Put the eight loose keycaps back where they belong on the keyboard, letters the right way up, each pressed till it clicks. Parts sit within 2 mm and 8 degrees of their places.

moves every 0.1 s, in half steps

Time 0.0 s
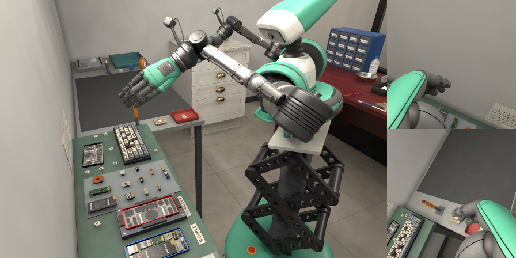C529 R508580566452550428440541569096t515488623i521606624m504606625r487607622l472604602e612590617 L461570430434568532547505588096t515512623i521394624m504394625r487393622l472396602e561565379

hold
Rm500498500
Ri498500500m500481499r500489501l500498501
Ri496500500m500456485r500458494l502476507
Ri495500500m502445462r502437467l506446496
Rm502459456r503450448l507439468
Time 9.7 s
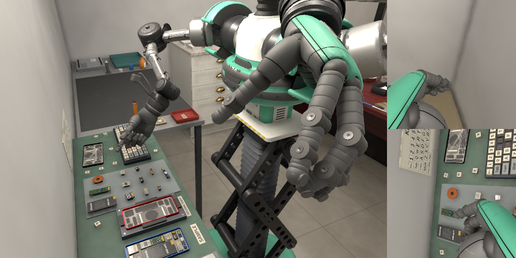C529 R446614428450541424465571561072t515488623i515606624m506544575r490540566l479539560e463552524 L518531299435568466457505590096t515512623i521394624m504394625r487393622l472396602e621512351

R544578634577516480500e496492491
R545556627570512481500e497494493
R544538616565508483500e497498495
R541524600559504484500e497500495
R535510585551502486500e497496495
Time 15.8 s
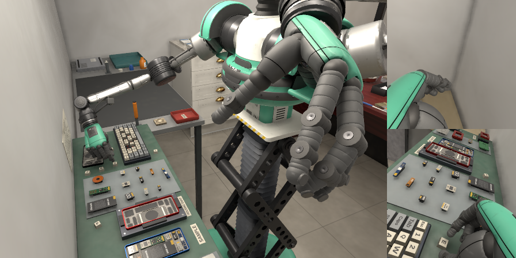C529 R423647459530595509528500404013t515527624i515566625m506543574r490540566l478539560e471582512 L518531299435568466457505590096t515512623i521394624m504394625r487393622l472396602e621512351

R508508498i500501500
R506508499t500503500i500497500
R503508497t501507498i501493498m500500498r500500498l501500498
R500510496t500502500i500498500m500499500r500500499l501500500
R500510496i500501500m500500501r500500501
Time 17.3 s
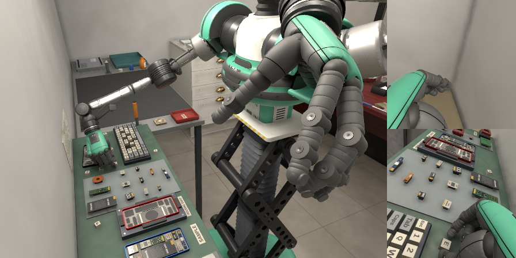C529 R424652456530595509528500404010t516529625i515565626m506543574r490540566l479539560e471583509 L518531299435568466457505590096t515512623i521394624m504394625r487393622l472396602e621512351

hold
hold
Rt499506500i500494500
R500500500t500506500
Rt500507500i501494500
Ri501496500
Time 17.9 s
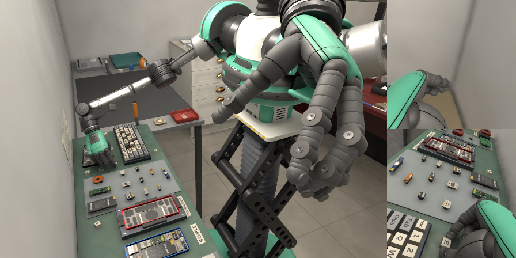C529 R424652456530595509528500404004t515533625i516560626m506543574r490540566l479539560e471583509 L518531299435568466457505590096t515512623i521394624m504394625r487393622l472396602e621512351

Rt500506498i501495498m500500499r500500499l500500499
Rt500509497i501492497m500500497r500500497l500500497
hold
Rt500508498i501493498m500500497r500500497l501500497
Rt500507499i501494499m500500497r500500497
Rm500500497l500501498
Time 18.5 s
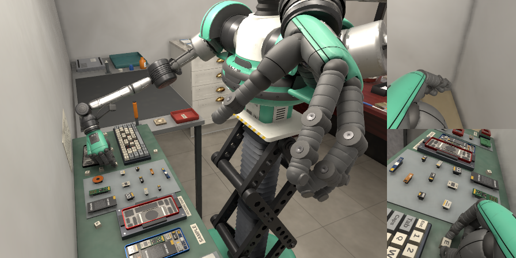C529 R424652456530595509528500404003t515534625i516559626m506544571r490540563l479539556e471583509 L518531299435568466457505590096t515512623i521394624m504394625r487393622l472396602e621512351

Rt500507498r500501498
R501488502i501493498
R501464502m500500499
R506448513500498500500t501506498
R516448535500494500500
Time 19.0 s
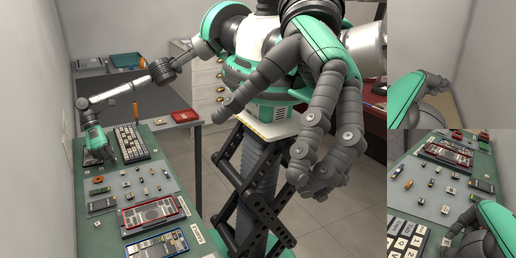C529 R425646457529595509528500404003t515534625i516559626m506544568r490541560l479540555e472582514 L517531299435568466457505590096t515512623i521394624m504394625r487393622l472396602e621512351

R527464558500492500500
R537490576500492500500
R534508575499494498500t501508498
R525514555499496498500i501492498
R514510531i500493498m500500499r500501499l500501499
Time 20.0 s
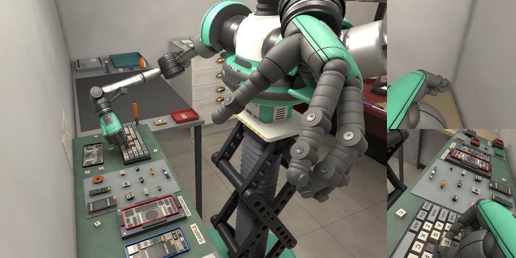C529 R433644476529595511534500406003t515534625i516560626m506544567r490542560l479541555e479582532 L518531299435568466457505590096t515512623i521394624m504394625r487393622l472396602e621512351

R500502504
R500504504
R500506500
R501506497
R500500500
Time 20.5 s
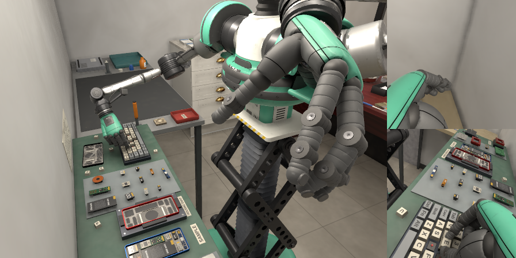C529 R433645476529595510534500406003t515534625i516559626m506544568r490542561l479541555e479582532 L518531299435568466457505590096t515512623i521394624m504394625r487393622l472396602e621512351

hold
hold
hold
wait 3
R500498500501502502500
R501498502501504502500
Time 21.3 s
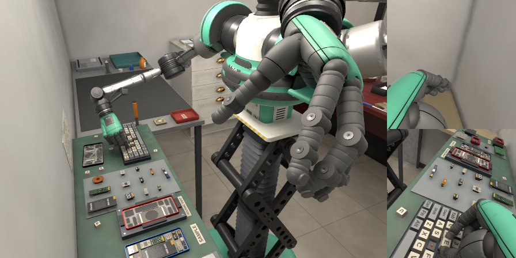C529 R433644476528595511533501406003t515534625i516559626m506544568r490542561l479541555e479582532 L518531299435568466457505590096t515512623i521394624m504394625r487393622l472396602e621512351

hold
Rt501505499i500495499
R500500500t500502500i500498500
Rt500499500i500501500
Rt500499500
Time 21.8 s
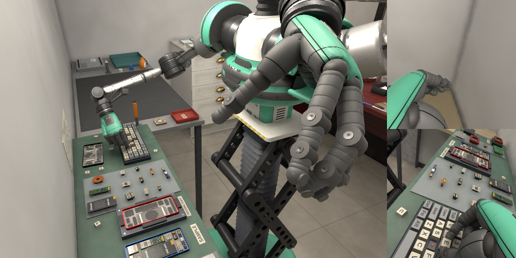C529 R433644477528595510532501405004t515533625i516560626m506544568r490542561l479541555e479582533 L518531299435568466457505590096t515512623i521394624m504394625r487393622l472396602e621512351

Rt500498500i500502500
Rt500498500i500503500
Rt500495499i499506499m500500501r500500501l500500501
R500500500t500494499i499507499m500500502r500499503l500499502
Rt500496500i499505500m500500502r500498503l500498503
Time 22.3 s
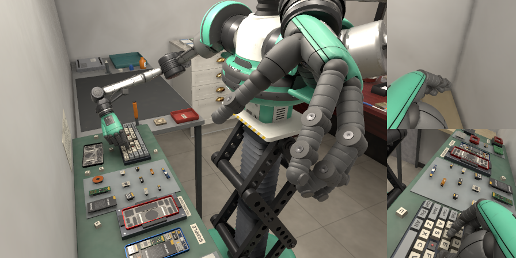C529 R433645477528595510532501405013t515527624i515567625m507544570r490541563l479540556e479582533 L518531299435568466457505590096t515512623i521394624m504394625r487393622l472396602e621512351

Rt500498500i500502500m500500502r500499503
Rm500500502l500500502
Rm500500502r500500502
Rm500500502l500500501
Rm500500502
hold
R501498502t500497500i500503500
R497494508505500502500t500495500i500504500
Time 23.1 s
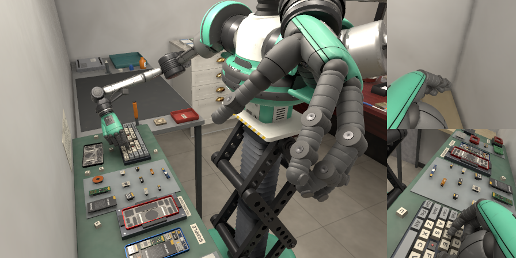C529 R433644477528595511532501405017t515525624i515569625m507544574r491540566l478539559e479582533 L518531299435568466457505590096t515512623i521394624m504394625r487393622l472396602e621512351

R494488516513500505500m500500501
R493488523516500506500
R493492523514500507500
R496500515508500503500
R500508504
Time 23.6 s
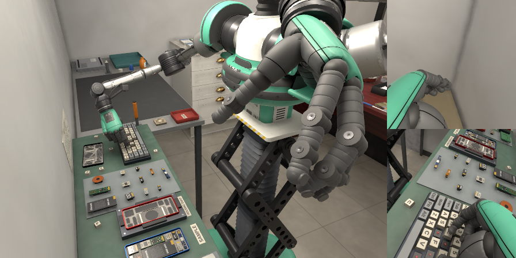C529 R432643482524595521532513406021t515521624i515572625m507544574r491540566l478539559e479580535 L518531299435568466457505590096t515512623i521394624m504394625r487393622l472396602e621512351

R502512499
R501514497
R502516499
R504520500503500501500i499503501
R505524502i499505501
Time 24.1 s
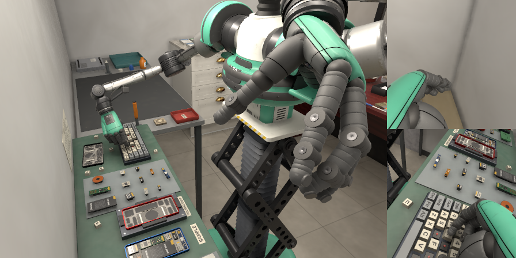C529 R432644481524595520532512406019t515521624i516567624m507544574r491540566l478539559e479581534 L518531298435568466457505590096t515512623i521394624m504394625r487393622l472396602e621512351

R504526505i498507501
R505526506i498509502
R503526507i498511503
Ri498513503
Ri498515503
Ri498516503
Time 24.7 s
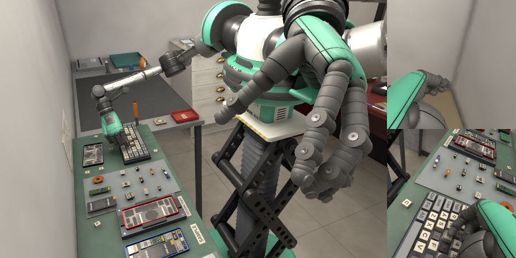C529 R432645480524595519532511406018t515521624i516565624m507544574r491540566l478539559e479581534 L518531298435568466457505590096t515512623i521394624m504394625r487393622l472396602e621512351

R503530507i498518503
R505534506i497519503
R505536506i497520503
Ri497522503
Ri497524503
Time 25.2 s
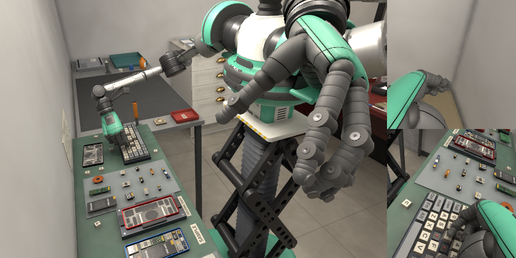C529 R432645480524595519532511406018t515521624i516565624m507544574r491540566l478539559e479581534 L519531298435568466457505590096t515512623i521394624m504394625r487393622l472396602e621512351

Ri496526503
R504530509
R501506511504498500500i496527502
R494482511501494502500t500504500i497512502
R483474506493490508500i500497500
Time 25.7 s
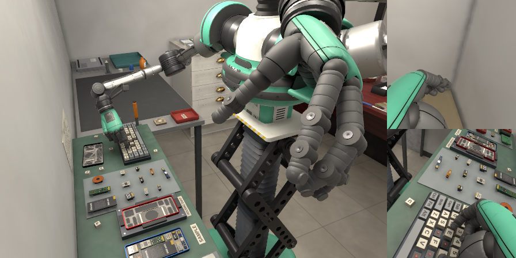C529 R431642482522596519534511407024t515523624i513581627m507544574r491540566l478539559e479580535 L517531299435568466457505590096t515512623i521394624m504394625r487393622l472396602e621512351

R468474506484484514500t501508499i503478497m500500497r500500498l500500498
R450484505481480515500t501507499i503482497r500500497l501500497
R433498507481480515500t500501500i500498499m499500501r500500501l500500501
R435516508482480517500m499500502
R450528505483482516500t499497501i499505501l500500502
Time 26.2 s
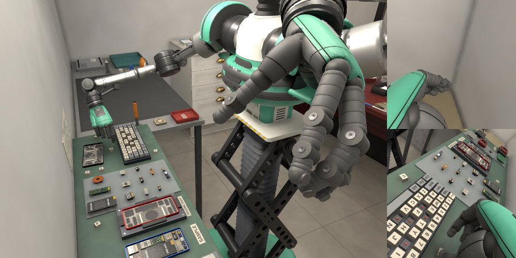C529 R416642483505600504550501413012t515527624i515566625m506544574r491540566l478539559e475579529 L518531299435568466457505590096t515512623i521394624m504394625r487393622l472396602e621512351

R471528504489488514500
R488520503493492510500
R499510503
hold
hold
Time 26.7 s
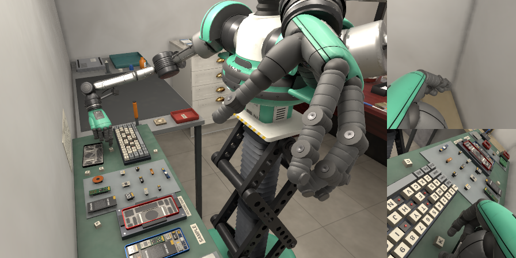C529 R413645484500600500554500416014t515526625i515567625m506544574r491540566l479539560e474580526 L518531299435568466457505590096t515512623i521394624m504394625r487393622l472396602e621512351

hold
R507514501500498500500
R514528502500496500500t500501500i500499500
R509528496
R502522490t500502500
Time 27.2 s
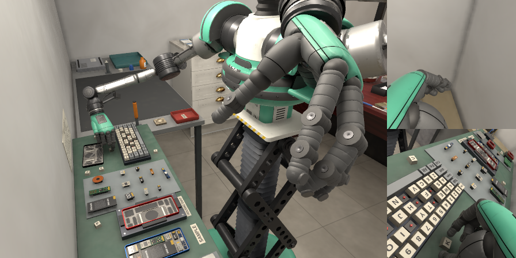C529 R415650483500600500555500417013t515527625i515566625m506544574r491540566l479539560e474581525 L518531299435568466457505590096t515512623i521394624m504394625r487393622l472396602e621512351

R499516487
R498514490
R498508496
hold
hold
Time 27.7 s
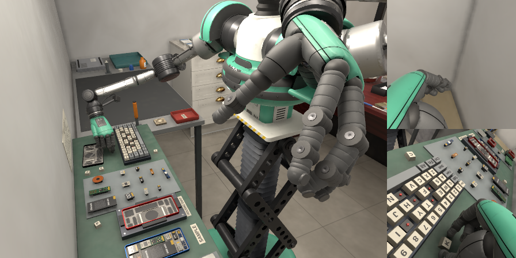C529 R415652482500600500555500417012t516528625i515566625m506544574r491540566l479539560e474582522 L518531299435568466457505590096t515512623i521394624m504394625r487393622l472396602e621512351

Rt499503500i500497500
Rt499505500i500495500
Rt499506500
Rt499507499i500494500
R501506497t499508499i500495500
Rt500507499i501495500
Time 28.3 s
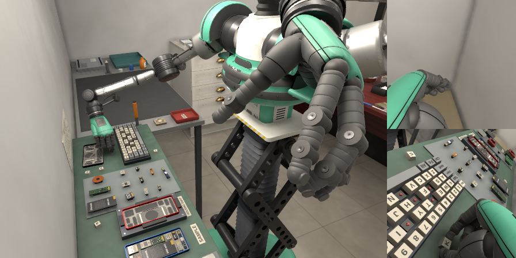C529 R414652482499600500555501417005t515532625i516559626m506544574r491540566l479539560e474582522 L518531299435568466457505590096t515512623i521394624m504394625r487393622l472396602e621512351

Rt500504499i500497499
Rt501508497i501494497m500500498r500500498l500500498
Rt500509497i501493497m500500497r500500497l501500497
Rt500510497i501493498
Rm500500497r500500497l501501497
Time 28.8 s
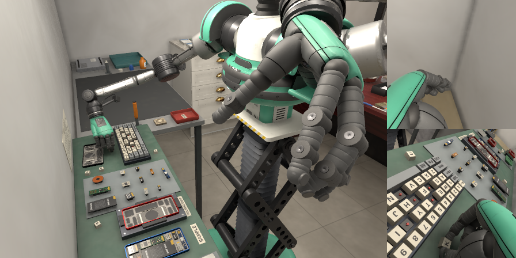C529 R414652482499600500555501417004t515532625i516558625m506544572r491540564l479539557e474582522 L518531299435568466457505590096t515512623i521394624m504394625r487393622l472396602e621512351

Rm500500497r500500497
hold
R502502499m500500497r499500497l500500498
R502484499499504498500
R500464500500510500500t501510498m500500497r500501498l500501498
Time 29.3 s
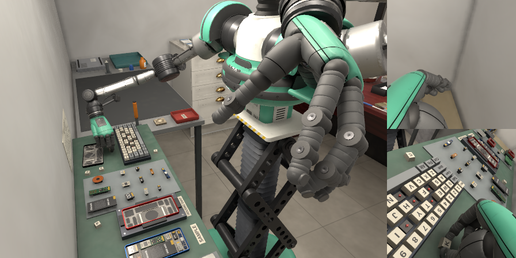C529 R415652482500600500555500417004t515532625i516558625m506544568r490540560l479540554e474582523 L518531299435568466457505590096t515512623i521394624m504394625r487393622l472396602e621512351

R501452502500520500500
R504452505500530500500m500500497r500501499l500501499e519488555
R505460506500536500500
R508470507499538498500i501492498r499501499
R506484508499538498500
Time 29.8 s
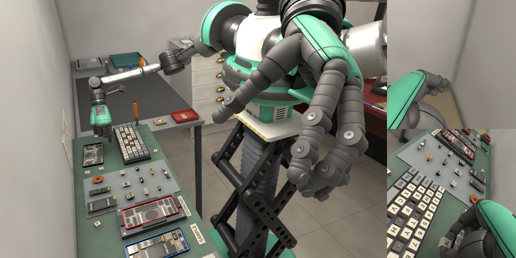C529 R416640483500600501529501404003t515533625i516559626m506544564r490541558l479541552e480579537 L518531299435568466457505590096t515512623i521394624m504394625r487393622l472396602e621512351

R506494508500538500500
R506498508500538500500
R506498508500538500500
R506500508500538500500
R506500508500536500500
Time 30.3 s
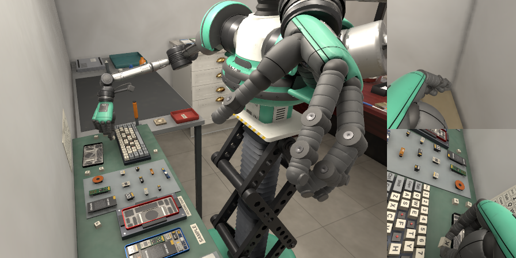C529 R417639485500600501494501400003t515533625i516559626m506544564r490542558l478541552e487577548 L518531299435568466457505590096t515512623i521394624m504394625r487393622l472396602e621512351

R506500508500536500500
R506500508500538500500
R506500508500538500500
R506500508500538500500
R506502508501538502500
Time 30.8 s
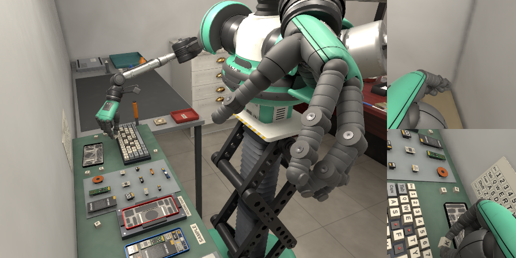C529 R419639487500600500459500409003t515533625i516559626m506544564r490542558l478541552e493571556 L518531299435568466457505590096t515512623i521394624m504394625r487393622l472396602e621512351

R506502508501538502500
R508500507500538500500
R506500508500538500500
R506500508500538500500t502508498r500501499
R507500510500538500500
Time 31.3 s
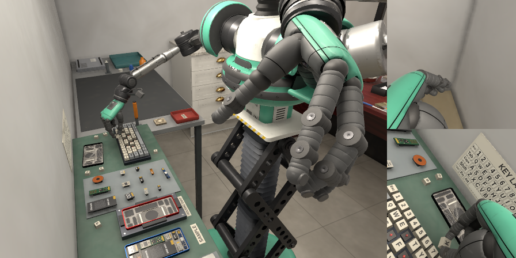C529 R420639489500600500430500428003t515533625i516559626m506544564r490542558l478541552e496564560 L518531299435568466457505590096t515512623i521394624m504394625r487393622l472396602e621512351

R507500510500540500500
R504500509500540500500
R503498507500538500500
R506500508502538499500
R506500508502540499500e504506500
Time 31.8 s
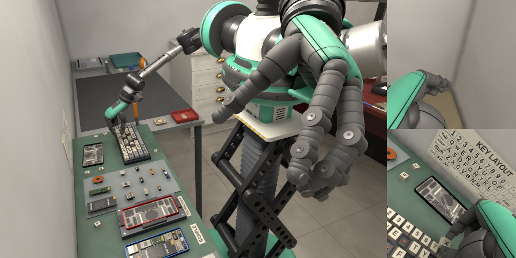C529 R422639492500600500409500457003t516533625i516559626m506544564r490542557l478541552e498564562 L518531299435568466457505590096t515512623i521394624m504394625r487393622l472396602e621512351

R506500508500540500500
R506498508500538500500
R506500508500538500500
R504500509500538500500
R506500508502538499500
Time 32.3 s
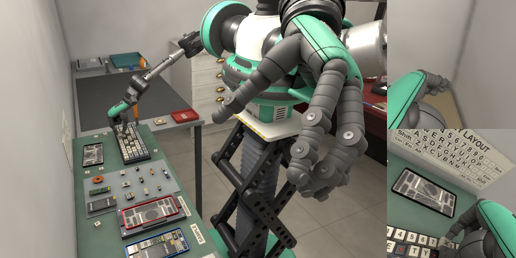C529 R423639494500600500400500493003t516533625i516559626m506544564r490542557l478541552e500568561 L518531299435568466457505590096t515512623i521394624m504394625r487393622l472396602e621512351

R508500507502538499500
R506500508500538500500
R506500508500536500500
R505498506502536499500
R505498506502538499500
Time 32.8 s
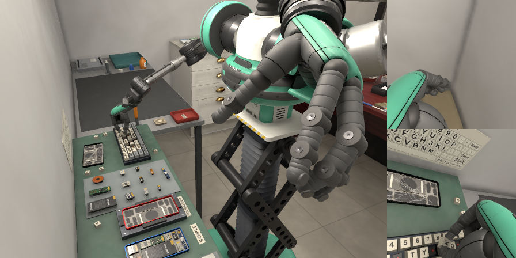C529 R425639496501600500404501528003t516533625i516559626m506544564r490542557l478541552e501576557 L518531299435568466457505590096t515512623i521394624m504394625r487393622l472396602e621512351

R506500508501538502500
R508500507501538502500
R508500507502538499500
R506500508502536499500
R504500509500536500500
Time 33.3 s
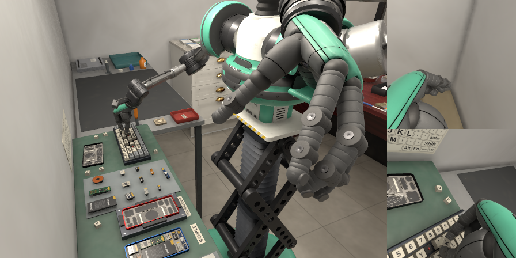C529 R427639499500600500420500560003t516533625i516559626m506544564r490542557l478541552e501585551 L518531299435568466457505590096t515512623i521394624m504394625r487393622l472396602e621512351

R506500508500538500500
R506502508500538500500
R505504506502538499500
R505508506502538499500
R505510506500536500500e492518473
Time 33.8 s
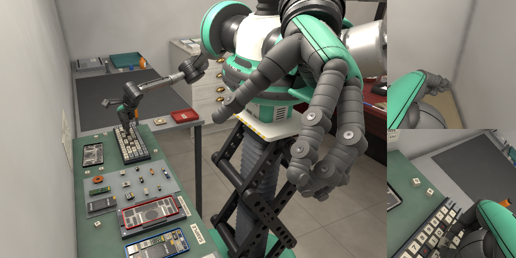C529 R428640501500600500446500584003t516533625i516559626m506544564r490542557l478541552e500592543 L518531299435568466457505590096t515512623i521394624m504394625r487393622l472396602e621512351

R504512505500532500500
R502510504500524500500
R501506502502514499500
hold
R500500500500502500500
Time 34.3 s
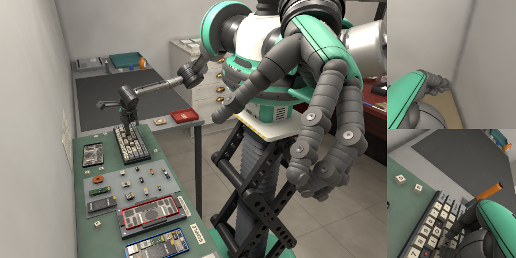C529 R429642502500600500463500593003t516533625i516559626m506544564r490542557l478541552e499595538 L518531299435568466457505590096t515512623i521394624m504394625r487393622l472396602e621512351

Rt500508498i502491497
hold
R500500500500498500500
R501504502498496501500
R503508505498494501500
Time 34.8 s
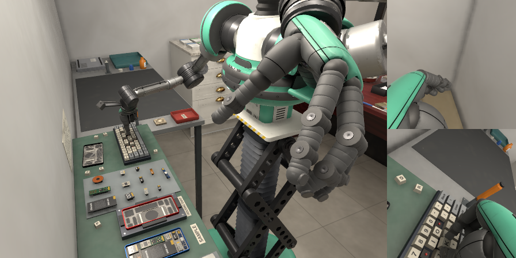C529 R429643502500600500463500593003t515533625i517558626m506544564r490542557l478541552e499595539 L518531299435568466457505590096t515512623i521394624m504394625r487393622l472396602e621512351

R503508505498494501500
R502506504
R501504502
Rt501506498i501494498
Rt500502499i500498499
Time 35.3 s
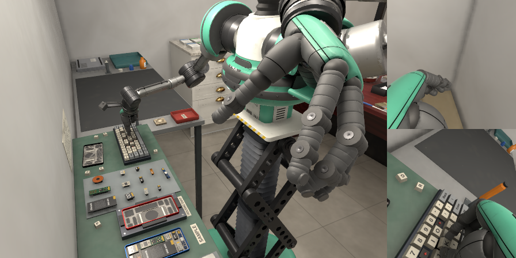C529 R430644502500600499460501592004t515532625i517558626m506544564r490542557l478541552e500595540 L518531299435568466457505590096t515512623i521394624m504394625r487393622l472396602e621512351

Rt500499500i500501500
R500502500t500499500i500502500
Rt500499500i500502500
Rt500498500i499503500
Rt500495500i499507500m500500502r500499501l500500501
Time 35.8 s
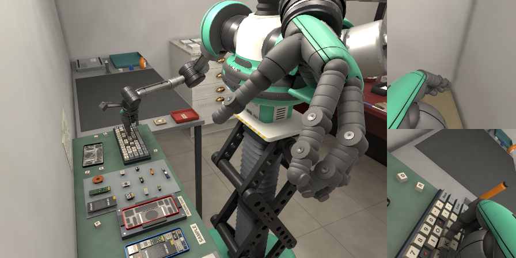C529 R430644502499600499460501592006t515530625i517559625m506544564r490542557l478541552e500595540 L518531299435568466457505590096t515512623i521394624m504394625r487393622l472396602e621512351

Rt500493499i498511500m500498504r500500502l500500503
Rt500493499i498511500m500499507r500498506
Rt500497499l501498505
Rt500501500i499505500m500501504r500500504
Rt500503500m500500502r500500502
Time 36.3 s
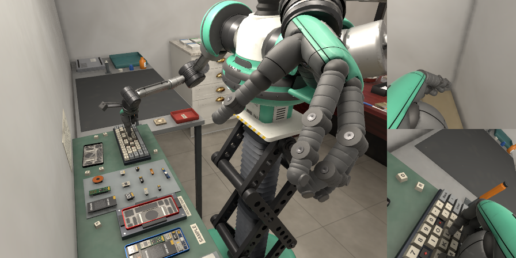C529 R430644502500600499460501592018t515524624i515570625m506543571r490540563l479539557e500595540 L518531299435568466457505590096t515512623i521394624m504394625r487393622l472396602e621512351

Ri499501500m500500502r500500502l500500502
Ri500499500m500500502
Ri500496500r500500502l500500501
Rr500500501
Ri500496500
R502496495497500499500t500499500i501500500
R505490487491500495500t500498500i501501500
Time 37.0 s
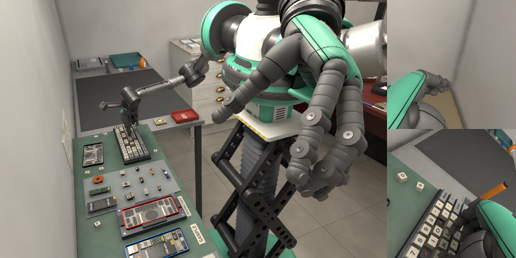C529 R430644502500600498460502592016t515526624i515571626m506543573r490540566l478539559e500595540 L518531299435568466457505590096t515512623i521394624m504394625r487393622l472396602e621512351

R507486481486500493500t500496501
R510488478486500493500t500496500i500501500
R508494479489498494500
R503502488m500500501
R501508497497500499500
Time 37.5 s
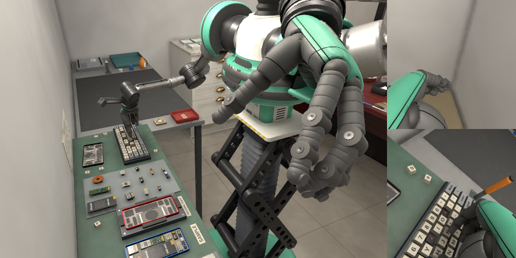C529 R432642497505599488460513591021t515521624i515572625m506543574r490540566l478539559e501596539 L518531299435568466457505590096t515512623i521394624m504394625r487393622l472396602e621512351

R501514502
R502516504
R502520504
R504526505
R503532503i499504501
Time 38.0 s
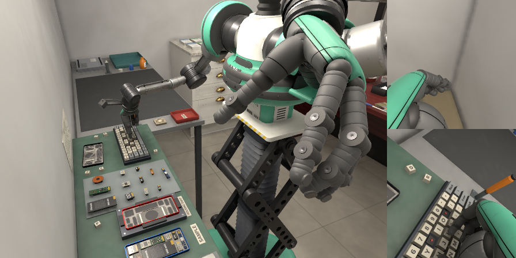C529 R431644498503599488460512591019t515521624i516568624m506543574r490540566l478539559e502596540 L518531298435568466457505590096t515512623i521394624m504394625r487393622l472396602e621512351

R505534502i499506502
Ri498509502
Ri498511503
R507532497i498513503
Ri498514503
R506522495497500495500i498515504
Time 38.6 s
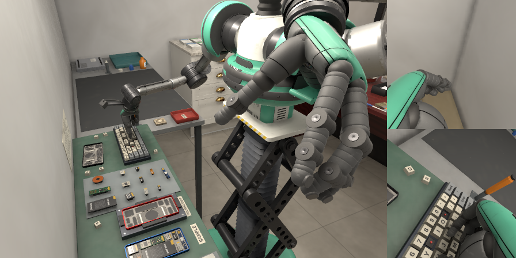C529 R431644499502599489460511591018t515521624i516566623m506543574r490540566l478539559e502596540 L518531298435568466457505590096t515512623i521394624m504394625r487393622l472396602e621512351

R505496491i498517504
R504480489497502497500i498516503
R498482496i498512501e512520479
R499490498i500496499e528540461
Ri501491498e535544451
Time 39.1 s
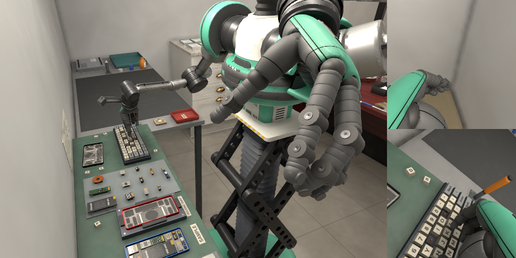C529 R431641497503599487461513591026t515521624i514582627m506543575r490540566l478539559e504601535 L517531299435568466457505590096t515512623i521394624m504394625r487393622l472396602e621512351

Ri501491498e535542447
Ri501495499e533538443
Re532534441
Re531530437
R505496496502502504500t500503500i500496500e532524446
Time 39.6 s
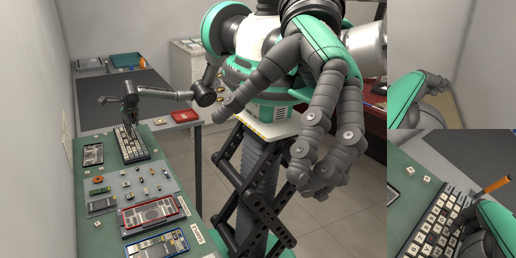C529 R432641497503599487461513591022t515521624i515573625m506543575r490540566l478539559e513610520 L518531299435568466457505590096t515512623i521394624m504394625r487393622l472396602e621512351

R519490489501506513500e535516471
R538486478501510517500t500504500i500496500
R557488465502512519500t501500500i500499500
R569492458502512519500t500504499i500495499m500500498r500500499l501500499
R575498452502512519500t500502500i500498500m500501500r500499500l501500500e564504499
